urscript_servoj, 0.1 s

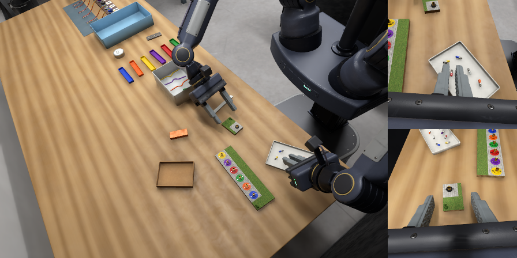R joints -5 56 9 75 29 60 70, 520 60 46, -22 76 -62, 96 28 0, 60. L joints 24 33 -7 90 26 74 48, 448 289 48, -2 -71 -71, -100 2 0, 10. Torso joints 418. Camera 738 479 691, -14 -54 -83, -89 43 -13
servoj([-0.0900, 0.9806, 0.1512, 1.3167, 0.5069, 1.0491, 1.2167]) # right
rq_move(116) # right
servoj([0.4175, 0.5677, -0.1285, 1.5643, 0.4489, 1.2938, 0.8316]) # left
rq_move(233) # left
set_torso([0.418])

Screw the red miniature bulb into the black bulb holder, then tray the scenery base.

servoj([-0.0857, 1.0077, 0.1534, 1.3222, 0.5098, 1.0226, 1.1970]) # right
servoj([0.4166, 0.6045, -0.1231, 1.5639, 0.4392, 1.2776, 0.8026]) # left
rq_move(232) # left
